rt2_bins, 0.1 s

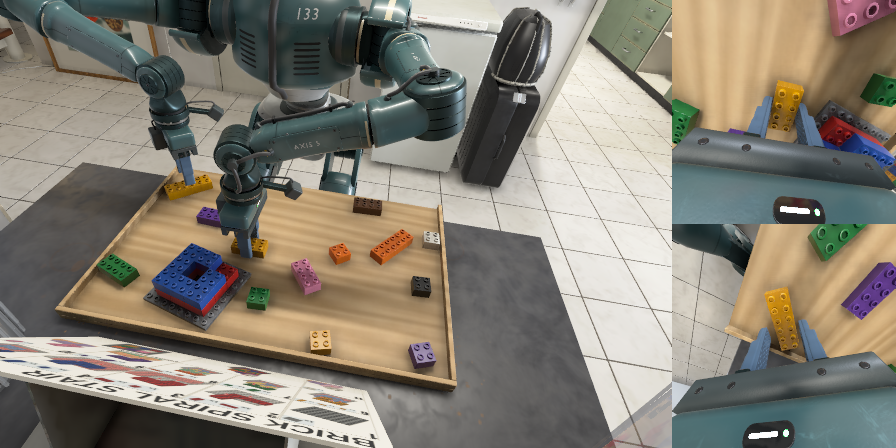R 315 -146 59, -1 0 -100, 68 74 0, 41. L 438 56 28, 0 1 -100, 99 11 0, 33. Base. Camera 872 296 549, -71 -13 -69, -25 96 8

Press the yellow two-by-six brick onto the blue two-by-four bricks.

0 128 128 128 128 128 128 161 128 128 128 128 128 128 214 128 128 128
